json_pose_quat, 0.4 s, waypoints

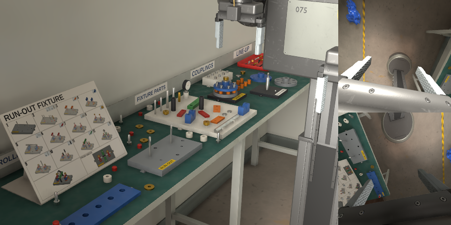R 362 -137 474, 0 0 -100, 0 100 0, 110. L 586 242 441, 0 0 -100, 0 -100 0, 110. Base. Camera 1482 486 781, -74 -57 -37, -61 79 0
{"right": {"position": [0.362, -0.137, 0.474], "rotation": [0.001, 0.000, -1.000, 0.001], "gripper": 0.110}, "left": {"position": [0.586, 0.242, 0.441], "rotation": [0.001, 1.000, 0.000, 0.000], "gripper": 0.110}, "base": [0.000, 0.000, 0.000]}

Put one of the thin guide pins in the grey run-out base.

{"right": {"position": [0.361, -0.138, 0.474], "rotation": [0.000, 0.000, -1.000, 0.000]}, "left": {"position": [0.586, 0.240, 0.442], "rotation": [0.000, 1.000, 0.000, 0.000]}, "base": [0.000, 0.000, -0.189]}
